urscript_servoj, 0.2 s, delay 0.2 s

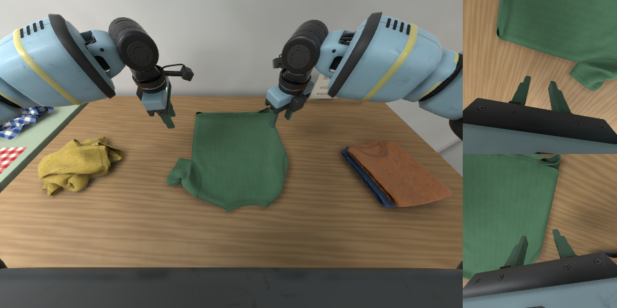R joints 129 29 -91 88 86 -90 29, 599 -153 909, 17 -5 -98, 48 -87 13, 51. L joints 127 36 -87 91 86 -90 -28, 596 189 913, 16 1 -99, -98 -12 -16, 37. Torso joints 330. Base. Head 0 52. Camera 214 0 1224, 62 0 -79, 0 -100 0
servoj([2.2549, 0.5145, -1.5942, 1.5393, 1.5051, -1.5641, 0.5077]) # right
rq_move(136) # right
servoj([2.2177, 0.6239, -1.5264, 1.5863, 1.4997, -1.5759, -0.4901]) # left
rq_move(169) # left
set_torso([0.330])
set_base([0.000, 0.000, 0.0000])
set_head([0.0013, 0.9061])

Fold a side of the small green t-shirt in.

servoj([2.2444, 0.5744, -1.5795, 1.7031, 1.5512, -1.6041, 0.8766]) # right
rq_move(143) # right
servoj([2.2287, 0.7157, -1.5309, 1.7538, 1.5618, -1.6099, -0.3729]) # left
rq_move(183) # left
set_torso([0.331])
set_head([0.0039, 0.9057])
